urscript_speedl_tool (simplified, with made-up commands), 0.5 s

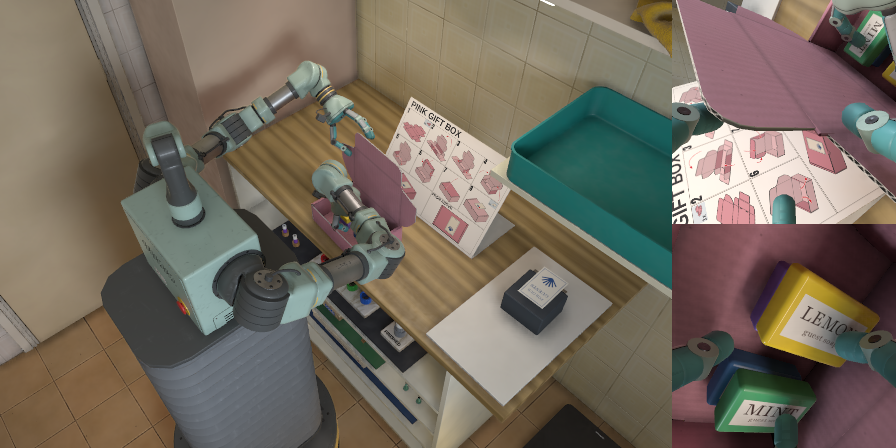R -1 1338 1178, 29 93 21, 76 -36 55, 76, tips 0 -46 146, 39 24 147, -39 25 147. L 21 1158 1316, 60 54 -59, -79 51 -33, 87, tips 0 51 146, 45 -26 146, -44 -25 147. Base. Camera 2191, -4 76 65, 100 5 0

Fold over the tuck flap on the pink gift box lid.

right: speedl(in_tool([0.000, 0.000, 0.000, 0.00, 0.00, 0.00]), a=5)
right: rq_move(124)
right: set_thumb([0.000, 0.001, -0.002])
right: set_index([0.000, -0.003, 0.001])
right: set_middle([0.001, -0.007, -0.001])
left: speedl(in_tool([0.005, -0.004, 0.002, 0.03, 0.07, 0.22]), a=5)
left: rq_move(119)
left: set_thumb([0.000, -0.007, 0.000])
left: set_index([-0.007, 0.005, 0.000])
left: set_middle([0.006, 0.005, 0.000])
set_base([0.000, 0.000, 0.000])
